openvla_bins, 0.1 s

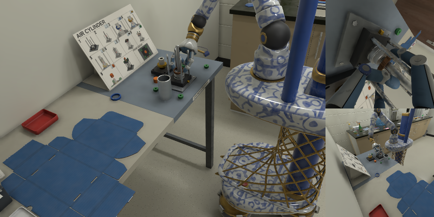R 85 -184 1356, -34 93 -10, -42 -25 -87, 47, tips 0 29 102, 29 15 147, -30 16 147. Base. Camera 1580, -10 -78 -61

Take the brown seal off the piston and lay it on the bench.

126 116 119 128 128 128 61 128 128 128 128 128 128 128 128 128 128 128 128
